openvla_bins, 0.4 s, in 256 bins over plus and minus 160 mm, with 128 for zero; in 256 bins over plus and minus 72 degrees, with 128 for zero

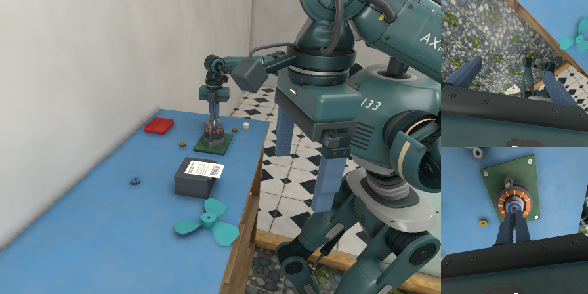R -25 -123 1251, -1 87 49, 97 14 -21, 7. L 101 30 395, -2 87 49, -19 -49 85, 110. Base. Camera 635, 1 -87 -49

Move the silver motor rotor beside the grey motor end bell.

128 119 122 128 128 128 0 128 128 128 128 128 128 255 128 128 128
